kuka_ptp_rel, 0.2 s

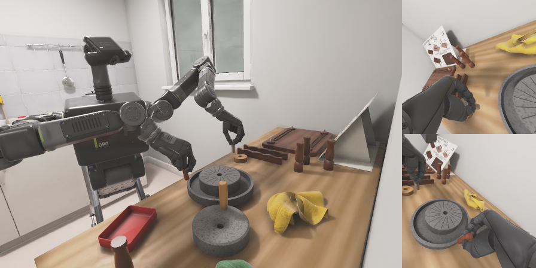R joints 105 12 -86 104 -107 58 -121, 430 159 135, -15 23 -96, 72 69 5, 7, tips 16 34 124, 24 56 126, 6 57 125, -11 42 56, -22 42 51. L joints 28 125 -17 141 -104 75 -73, 330 434 132, -2 2 -100, -53 -85 -1, 2, tips 17 -38 124, 22 -49 123, 6 -60 125, -10 -43 56, -22 -42 51. Torso joints 171. Base. Camera 973 -73 416, -84 46 -29, 50 86 -7

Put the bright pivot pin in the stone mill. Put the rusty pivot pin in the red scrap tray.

R: PTP_REL {A1 -2.86, A2 10.32, A3 1.56, A4 6.79, A5 0.42, A6 -2.54, A7 2.45}
R: GRIP(0.0)
L: PTP_REL {A1 -15.81, A2 2.27, A3 17.33, A4 -1.87, A5 4.22, A6 3.15, A7 7.74}
L: GRIP(0.0)
SET_torso({t1 -1.1})
